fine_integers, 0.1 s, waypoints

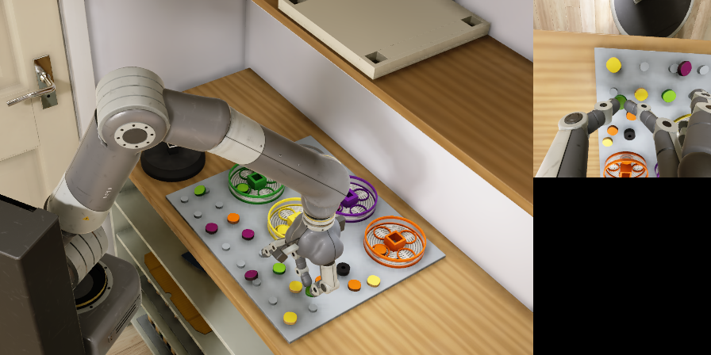R 301 -398 72, 0 0 -100, 51 86 0, 5, tips 0 -16 176, 30 114 165, 0 13 178, -30 112 167. Base. Camera -702 -698 1283, 69 28 -67, 41 -91 4
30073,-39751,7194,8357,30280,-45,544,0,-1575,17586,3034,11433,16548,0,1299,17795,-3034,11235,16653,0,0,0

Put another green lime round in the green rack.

33312,-37200,8194,8369,30283,13,0,0,-1279,17527,3034,11208,16725,0,831,17680,-3034,11032,16781,94,0,1
